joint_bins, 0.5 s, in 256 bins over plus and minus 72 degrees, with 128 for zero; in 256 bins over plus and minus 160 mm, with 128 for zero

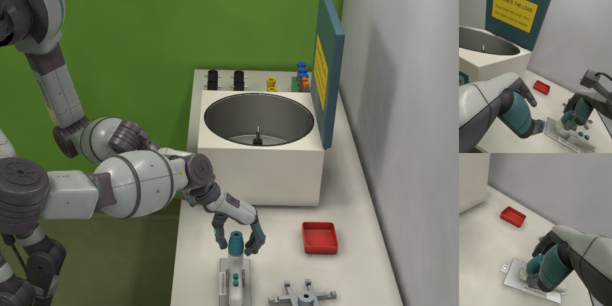R joints 94 40 -98 99 42 -56 67, 762 -89 96, -1 1 -100, 99 17 -1, 43, tips 21 26 153, 30 90 155, 6 90 154. L joints 22 13 -33 125 -25 -73 105, 634 12 147, 61 -50 -61, -63 -77 0, 21, tips 22 -29 153, 23 -87 155, 9 -54 93. Torso joints 512. Base. Camera 1110 -1410 1215, -23 82 -53, 96 29 3

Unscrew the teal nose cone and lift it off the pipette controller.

120 107 141 114 127 61 204 91 128 129 128 128 127 128 128 127 128 128 128 128 128 128 128 128 46 128 128 128 128 128 128 128 128 128 128 128 128 128
